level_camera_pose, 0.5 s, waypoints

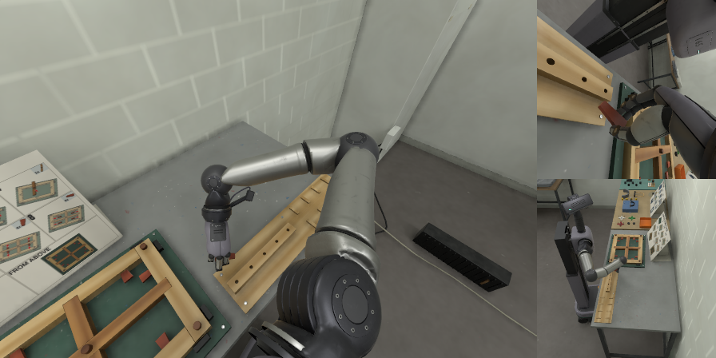R -121 520 206, -24 97 -6, 23 0 -97, 16, tips 13 23 104, 20 51 106, 5 52 105, -9 36 47. Base. Head -56 48. Camera 589, 0 74 67, 100 0 0
R470630301476597494523500403016t500500500i500500500m500500500r500500500 B500500500 E500500

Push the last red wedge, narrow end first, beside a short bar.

R442631273471593479558499418002t501509498i499496499m500495498
